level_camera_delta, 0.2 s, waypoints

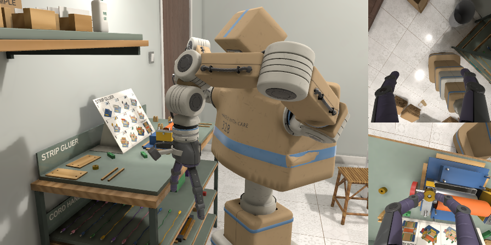R -20 409 1749, 0 100 -1, -15 -1 -99, 21, tips 0 -19 145, 0 18 146. L 2 359 700, 0 100 0, -42 0 91, 126, tips 0 75 146, 0 -74 147. Base. Camera 1354, 0 24 97, 100 1 0

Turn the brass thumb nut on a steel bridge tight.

R500501500500562499485t500516494i500476490 L500500500500500500500 B500500500
